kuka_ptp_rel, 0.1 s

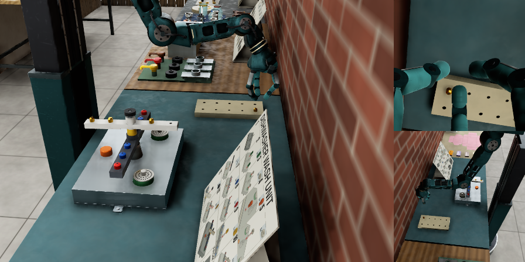R joints -18 19 80 -22 -64 -148, 536 102 936, 0 -4 -100, -98 20 -1, 26, tips 0 -21 152, 19 11 152, -18 11 152. Torso joints 840. Base. Camera 544 -1183 1504, -15 86 -49, 99 17 0

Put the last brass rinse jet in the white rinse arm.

PTP_REL {A1 -2.33, A2 1.23, A3 -3.94, A4 0.52, A5 2.67, A6 -0.22}
GRIP(26.2)
